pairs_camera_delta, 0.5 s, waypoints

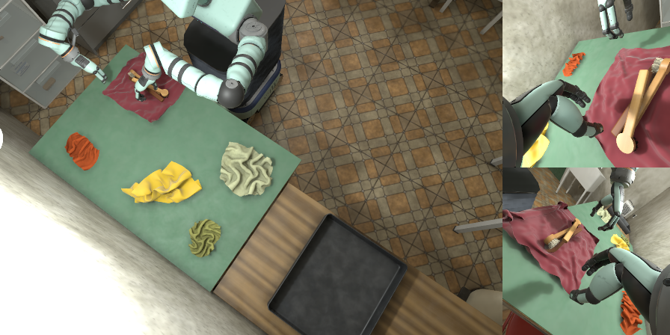R -598 -360 1299, 1 24 97, 82 55 -15, 40, tips 12 13 104, 18 65 105, 3 66 105. L -392 -288 1267, 5 21 98, 80 -60 9, 44, tips 13 -11 104, 18 -67 105, 3 -68 105. Base. Camera 1245, -1 -25 -97

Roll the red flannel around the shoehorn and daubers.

R: position x=+1 y=+15 z=+4 rotation rx=+0.0 ry=-0.1 rz=+0.0 grip=+1 thumb thumb_x=+0 thumb_y=+0 thumb_z=+0 index index_x=+0 index_y=+1 index_z=+0 middle middle_x=+0 middle_y=+0 middle_z=+0 | L: position x=+5 y=+40 z=-10 rotation rx=-0.3 ry=+6.2 rz=+32.9 grip=+1 thumb thumb_x=+0 thumb_y=+0 thumb_z=+0 index index_x=+0 index_y=+0 index_z=+0 middle middle_x=+0 middle_y=+0 middle_z=+0 | base forward=+0 left=+0 turn_left=+0.0
